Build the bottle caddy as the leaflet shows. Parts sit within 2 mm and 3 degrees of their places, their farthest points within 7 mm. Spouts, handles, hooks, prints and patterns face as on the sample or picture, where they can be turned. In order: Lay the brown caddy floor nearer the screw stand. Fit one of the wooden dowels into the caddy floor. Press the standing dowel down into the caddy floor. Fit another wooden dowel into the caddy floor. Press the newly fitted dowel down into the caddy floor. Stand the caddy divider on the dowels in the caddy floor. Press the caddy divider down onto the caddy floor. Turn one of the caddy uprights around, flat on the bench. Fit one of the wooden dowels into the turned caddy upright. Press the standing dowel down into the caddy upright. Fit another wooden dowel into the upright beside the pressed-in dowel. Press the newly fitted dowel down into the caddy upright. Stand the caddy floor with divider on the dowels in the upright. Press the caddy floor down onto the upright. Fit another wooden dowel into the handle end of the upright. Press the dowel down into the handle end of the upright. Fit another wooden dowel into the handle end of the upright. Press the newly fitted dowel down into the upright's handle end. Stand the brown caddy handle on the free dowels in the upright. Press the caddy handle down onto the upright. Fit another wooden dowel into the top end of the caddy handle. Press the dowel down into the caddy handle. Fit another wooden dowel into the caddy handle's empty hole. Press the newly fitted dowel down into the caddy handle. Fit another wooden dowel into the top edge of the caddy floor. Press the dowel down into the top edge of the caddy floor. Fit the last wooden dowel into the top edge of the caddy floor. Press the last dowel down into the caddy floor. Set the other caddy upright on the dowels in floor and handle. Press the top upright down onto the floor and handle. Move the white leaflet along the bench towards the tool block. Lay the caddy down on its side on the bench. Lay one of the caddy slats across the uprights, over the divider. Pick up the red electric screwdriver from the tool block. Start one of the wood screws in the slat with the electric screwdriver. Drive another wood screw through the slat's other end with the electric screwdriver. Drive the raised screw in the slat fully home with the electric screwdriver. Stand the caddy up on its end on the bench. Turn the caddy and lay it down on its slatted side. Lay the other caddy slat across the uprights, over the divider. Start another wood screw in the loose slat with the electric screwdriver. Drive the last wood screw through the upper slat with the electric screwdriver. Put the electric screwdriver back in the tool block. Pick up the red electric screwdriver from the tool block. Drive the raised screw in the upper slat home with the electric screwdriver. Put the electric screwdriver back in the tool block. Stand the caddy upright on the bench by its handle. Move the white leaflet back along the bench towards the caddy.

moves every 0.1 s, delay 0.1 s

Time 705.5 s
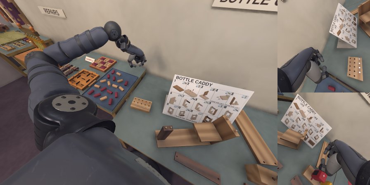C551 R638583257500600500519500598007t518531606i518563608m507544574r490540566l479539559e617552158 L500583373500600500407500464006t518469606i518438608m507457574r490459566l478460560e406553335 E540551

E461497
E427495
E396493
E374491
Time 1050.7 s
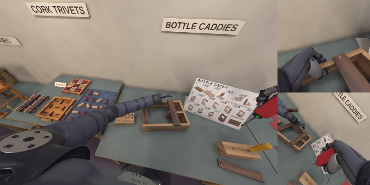C547 R622571303500600500485500599032t494522621i523565624m506572625r488576622l473568609e638550205 L554661378542591501500501400012t514474624i520447626m502447624r490458559l479461557e462608318 E520547

Lr500499498l501499498
Li496520491r500499498l500499498
Lt504462484r500500498l500500498
hold
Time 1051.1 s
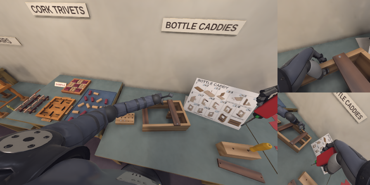C547 R622571303500600500485500599032t494522621i523565624m506572625r488576622l473568609e639550205 L554662378542591501501501400011t516474624i524447626m508447624r490456557l479459554e462608318 E520547

L502510495l500499498
L502506494501499499500
L502501492503499500500e496503498
L502491489507500500500l500499498e492503497
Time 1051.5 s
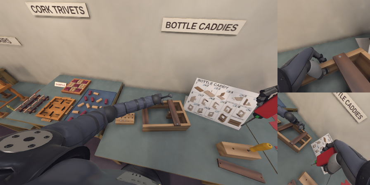C547 R622571303500600500485500599032t494522621i523565624m506572625r488576622l473568609e638550205 L553661377542591503501502400011t516473624i524446626m508447625r490457556l478459552e460608317 E520547

L501480486511500500500e489505496
L500466484515500499500e486505496
L498458481517500499500e486504496
L498460479518501500500e489504495
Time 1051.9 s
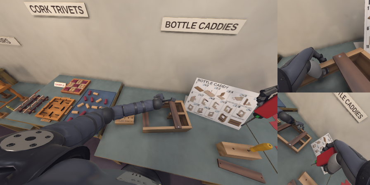C547 R622571303499600500485500599032t494522621i523565624m506572625r488576622l473568609e638550205 L553651370542589520501522402012t516474624i524447626m508447625r490457556l478458551e455611315 E520547

L498465479518500500500e491505495
L499471476518500500500e494507494
L499473474517500500500e496507493
L499475472517500500500e498507492
